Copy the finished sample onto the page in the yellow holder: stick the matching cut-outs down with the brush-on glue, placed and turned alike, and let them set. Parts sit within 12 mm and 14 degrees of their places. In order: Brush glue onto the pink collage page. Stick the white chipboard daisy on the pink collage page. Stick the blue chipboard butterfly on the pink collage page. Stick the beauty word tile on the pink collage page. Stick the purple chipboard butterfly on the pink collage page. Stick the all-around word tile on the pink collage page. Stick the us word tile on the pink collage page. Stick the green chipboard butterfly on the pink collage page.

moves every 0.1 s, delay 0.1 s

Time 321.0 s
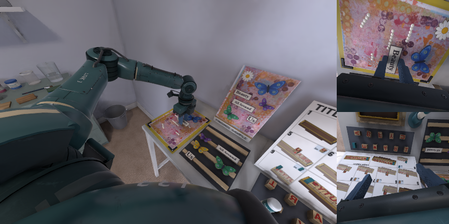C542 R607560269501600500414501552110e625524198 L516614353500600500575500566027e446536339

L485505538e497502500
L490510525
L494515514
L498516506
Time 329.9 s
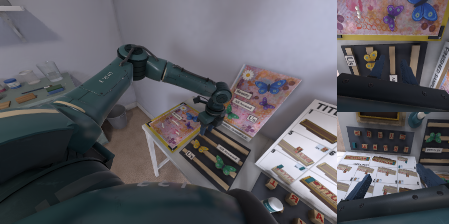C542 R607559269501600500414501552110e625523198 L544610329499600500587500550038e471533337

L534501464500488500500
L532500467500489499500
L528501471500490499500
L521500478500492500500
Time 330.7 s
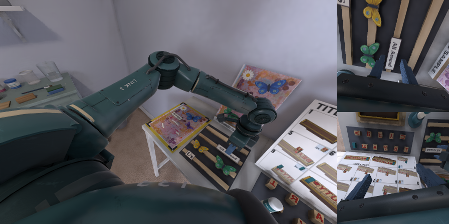C542 R607559269501600500414501552110e625523198 L563611309499600501573500569038e493535327

hold
hold
L499505500
L499509500e502501499
L499515500499500500500
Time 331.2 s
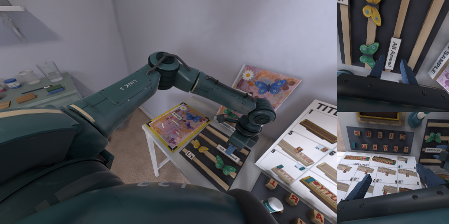C542 R607559269501600500414501552110e625523198 L563612309500600501572500569038e493536327

L500517500
L499516500
L500511500
L500506499
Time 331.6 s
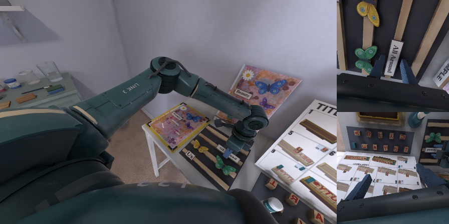C542 R607559269501600500414501552110e625523198 L563619309500600500572500569038e494539327

hold
L500500500
L500500500500500500484
hold
hold
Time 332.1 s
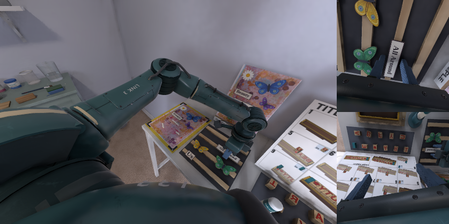C542 R607559269501600500414501552110e625523198 L563620309500600500572500569038e494540327

hold
L500499500
L500496500
L500492500500500500493
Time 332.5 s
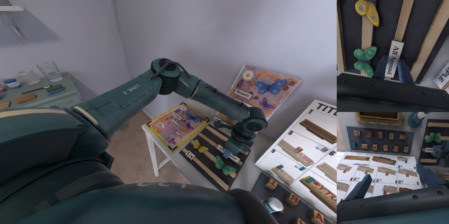C542 R607559269501600500414501552110e625523198 L563620308500600500572500569027e494540327

L500486501500500500504
L500482501
L500484501
L500490500
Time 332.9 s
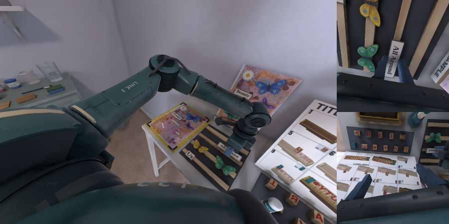C542 R607559269501600500414501552110e625523198 L563614309500600500572500569027e493537327

L500495500
hold
L500500500
hold
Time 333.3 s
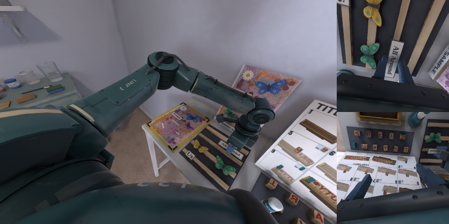C542 R607559269501600500414501552110e625523198 L563611309500600500572500569027e493536327

L499500501
L495500504
L489500509e489496506
L479501518500501500500e479494511
L469501526e468496516
